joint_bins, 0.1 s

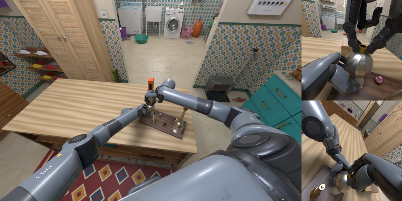R joints 23 53 -39 102 56 -50 -1, 578 -206 138, -1 0 -100, 77 64 0, 10, tips 16 34 123, 25 61 124, 6 60 124, -13 41 58. L joints 55 -3 -80 36 94 -12 26, 583 -198 28, -25 -64 -73, -95 29 6, 25, tips 20 -18 124, 26 -75 125, 6 -44 70, -13 -41 62. Torso joints 783. Base. Camera 118 -27 739, 61 -24 -75, -37 -93 0

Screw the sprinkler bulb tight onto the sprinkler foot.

121 117 131 131 90 114 174 0 128 128 128 128 128 128 128 128 128 128 129 127 128 128 128 128 128 128 128 27 128 128 128 128 128 128 128 128 128 128 128 128 128 128 128 128
